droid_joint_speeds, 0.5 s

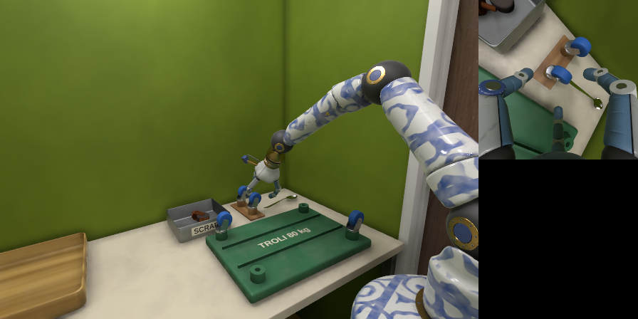R joints 38 44 33 90 126 -23 -63, 697 -163 124, 56 -12 -82, -4 -99 12, 89, tips 0 -52 147, 45 26 146, -46 27 147. Torso joints 492. Base. Camera 63 504 486, 72 -65 -25, -68 -73 -4

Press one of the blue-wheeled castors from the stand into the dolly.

[-0.08, 0.26, -0.04, -0.26, -0.06, -0.01, -0.01, 0.66, 0.000, 0.043, 0.000, -0.032, -0.018, 0.000, 0.032, -0.020, 0.000, 0.000, 0.000, 0.000, 0.000]
